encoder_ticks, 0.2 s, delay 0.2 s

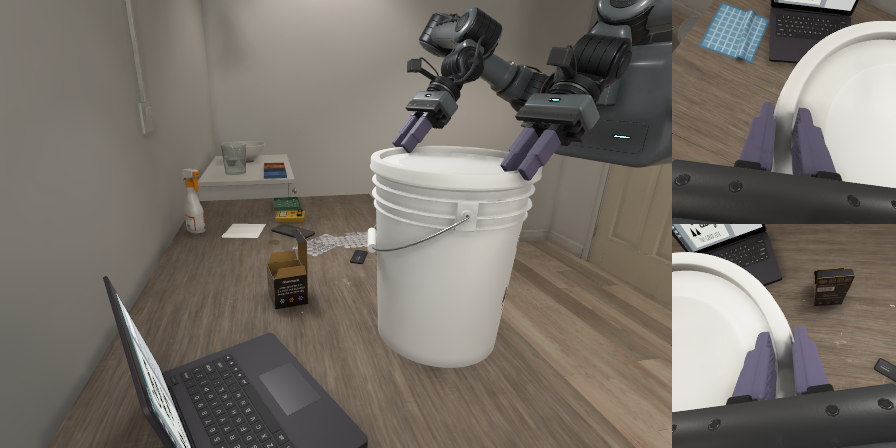R joints 120 21 -106 99 -70 -15 -14, 615 -61 375, 68 4 -74, 4 -100 -1, 21. L joints 127 42 -114 113 -67 -15 -19, 593 216 374, 68 3 -74, 5 -100 0, 21. Torso joints 454. Base. Camera 1086 634 489, -39 -86 -33, -91 41 0
3412,2283,846,3180,1254,1883,1891,21,3497,2529,749,3334,1281,1880,1837,21,454,0,0,2048

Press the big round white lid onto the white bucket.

3407,2286,844,3184,1260,1878,1886,0,3490,2526,747,3334,1282,1872,1843,0,454,0,0,2048
